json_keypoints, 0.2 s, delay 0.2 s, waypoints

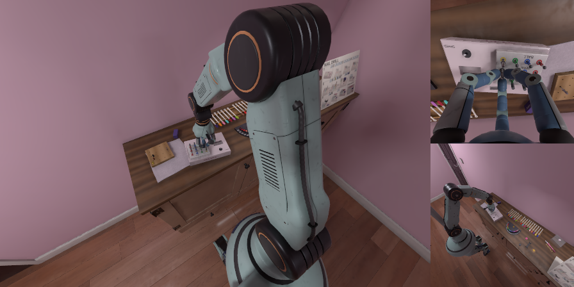R 440 -16 85, 0 0 -100, 62 78 0, 8, tips 0 -12 146, 10 6 146, -10 6 146. Base. Head -31 52. Camera 36 171 645, 53 -32 -78, -52 -85 0
{"arm": {"points": [440.5, -15.7, 205.3, 431.9, -26.7, 85.3, 449.0, -5.0, 85.3], "thumb": [0.0, -12.2, 146.3], "index": [10.2, 5.5, 146.1], "middle": [-10.2, 5.8, 146.1]}, "base": [0.0, 0.0, 0.000], "head": [-0.548, 0.899]}

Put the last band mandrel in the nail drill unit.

{"arm": {"points": [440.4, -15.7, 216.3, 431.1, -27.7, 96.3, 449.7, -4.1, 96.3], "thumb": [0.0, -12.7, 146.3], "index": [11.3, 6.1, 146.1], "middle": [-11.2, 6.7, 146.1]}, "base": [-0.5, -0.4, 0.000], "head": [-0.536, 0.904]}
